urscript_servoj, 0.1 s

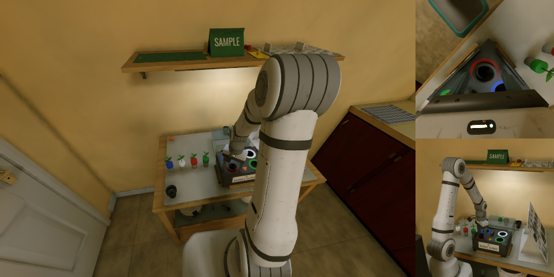R joints 5 18 130 0 32 27, 449 -34 138, 1 0 -100, 54 84 1, 74. Torso joints 533. Base. Camera 7 142 750, 73 -7 -68, -10 -100 0
servoj([0.0882, 0.3058, 2.2702, 0.0050, 0.5520, 0.4789])
rq_move(83)
set_torso([0.533])
set_base([0.000, 0.000, 0.0000])

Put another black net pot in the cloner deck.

servoj([0.0846, 0.2608, 2.2097, -0.0097, 0.6539, 0.4682])
